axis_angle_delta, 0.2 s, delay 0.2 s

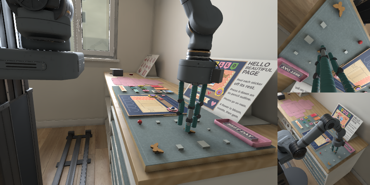R 491 -185 49, 0 0 -100, -100 0 0, 35. Base. Camera 218 -561 251, 26 93 -25, 97 -25 7

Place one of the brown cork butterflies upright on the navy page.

position: 0.1 -0.1 -1.0; rotation: 0.76 -0.13 0.64 0.4
base: 0.0 0.0 0.0
